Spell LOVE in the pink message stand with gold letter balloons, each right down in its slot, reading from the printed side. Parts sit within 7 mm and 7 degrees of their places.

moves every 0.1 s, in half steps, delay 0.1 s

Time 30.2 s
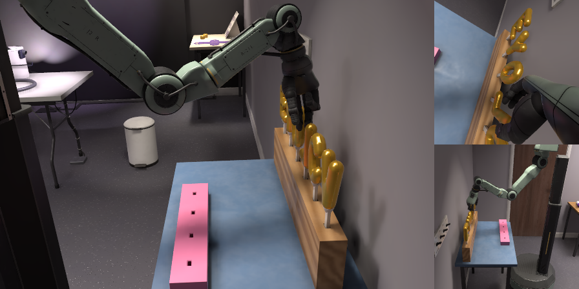C524 R548590492495580440554553566047t519523648i530589650m508590650r487548579e464559481

R521494508475550485500
R520498507475548478500
R517500506477546474500
R516500507480546470500
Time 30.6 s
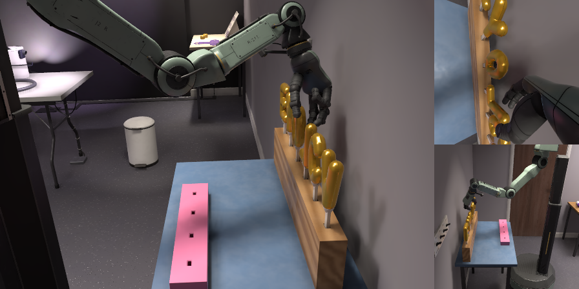C524 R551588493478569431580553528047t519523648i530589650m508590650r487548579e467553489

R515504505479544466500
R513504506480540463500
R511506503482538462500
R511506503483536459500
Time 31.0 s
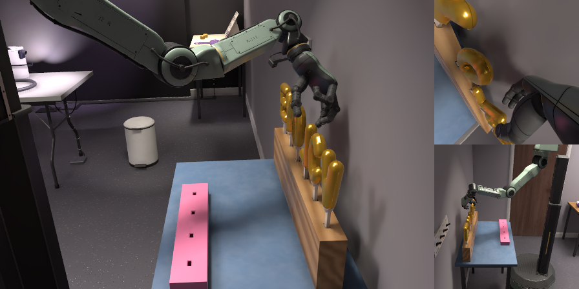C524 R554588495472565430594532492047t519523648i530589650m508590650r487548579e467550495

R507508500485532460500
R504510500488526465500
R501516490493516476500
R497518483496506489500
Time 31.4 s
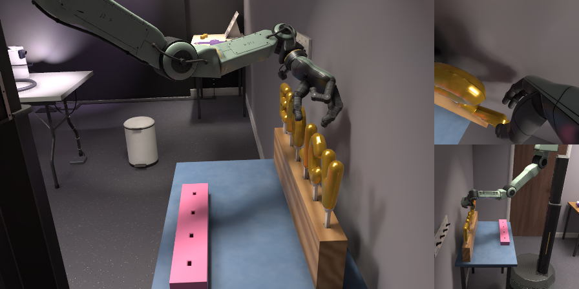C524 R556590495473566430595504468047t519523648i530589650m508590650r487548579e467548498

R496514486498502497500
hold
hold
hold
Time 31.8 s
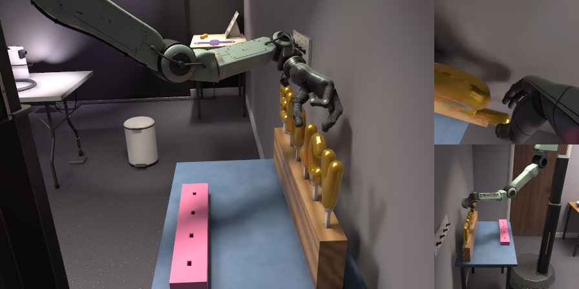C524 R555592492474566430594500466047t519523648i530589650m508590650r487548579e466550498

R496512489t500504500i500497500m500496500
R491522477t500506500i500495500m500495500
R491526473501498502500m500494500
R492522475t500504500i500495500m500494500
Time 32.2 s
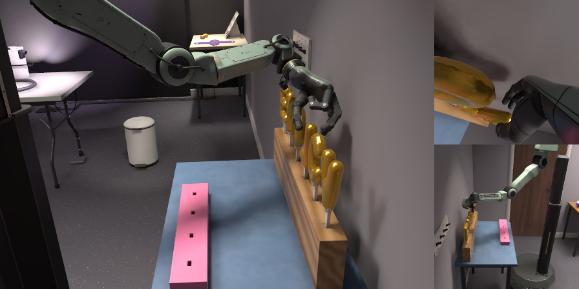C524 R554595489474566429594501466040t519527648i530586650m508586650r487548579e464553495

R495514484t500503500i500495500m500494500
Rt500503500i500495500m500494500
Rt500503500i500495500m500494500
Rt500503500i500495500m500494500
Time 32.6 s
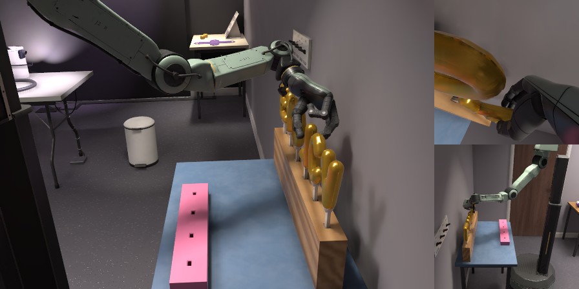C524 R553598487474566430594501467030t519531648i530580650m508579650r487548579e463555494

Rt500499500i500495500m500499499
Rt500504499i500498499m500497498
Rt501515497i499495498m500494497r500501498
Rt502524493i499492497m499490496r500500496
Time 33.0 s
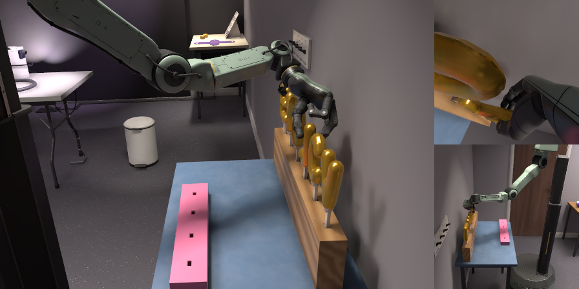C524 R553598487474566429594501467028t519530649i531577650m508576649r487548579e463555494

R500496500t503526492i499489497m499488496
R500482500i499488497r500500497
R499468498t502524493m500487495r500500497
R499460498i498487496r500500497
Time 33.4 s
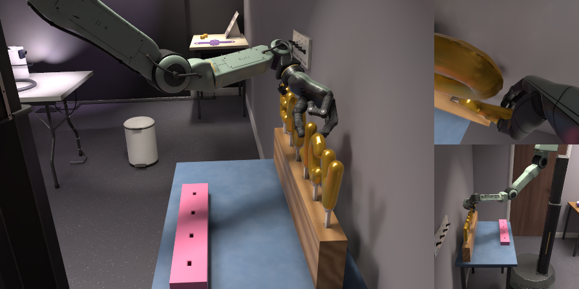C524 R554595487474566429594501467025t520533648i531577650m508577650r487548575e463555494

R497458499r500501497
R492466502500498500500i498488496r500501497
R484478505498494501500
R474494504498484501500r500501497
